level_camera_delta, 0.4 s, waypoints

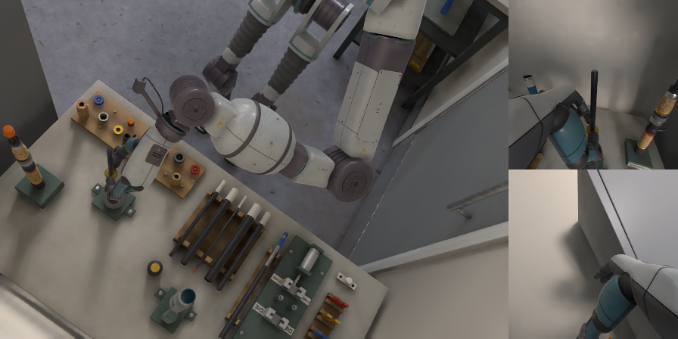R -150 474 576, 21 43 -88, -91 -25 -34, 119, tips 21 -14 152, 30 130 154, 6 130 155. L -63 997 329, -54 84 1, 7 3 100, 9, tips 25 -36 133, 26 -76 135, 8 -55 84. Camera 1957, 23 91 34, 97 -25 0

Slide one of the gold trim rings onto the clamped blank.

R500500500500500500500t500500500 L500596499500499500491t500497499i500502499m500500500
